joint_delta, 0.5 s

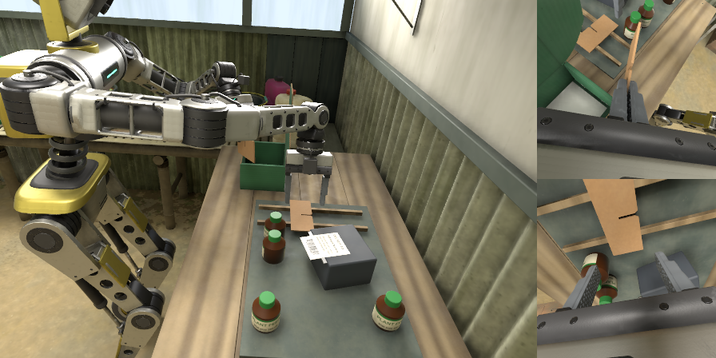R joints 87 9 -98 46 -97 92 -46, 580 -148 99, -3 -26 -97, 99 -12 0, 77. L joints 40 37 -37 121 -109 75 -10, 421 47 180, 25 -69 -68, -93 -35 2, 2. Torso joints 408. Base. Camera 403 -837 581, 10 85 -52, 100 -8 5

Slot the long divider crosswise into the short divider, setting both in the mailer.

R453503486481483450492500 L500500500500500500500498 B500500500
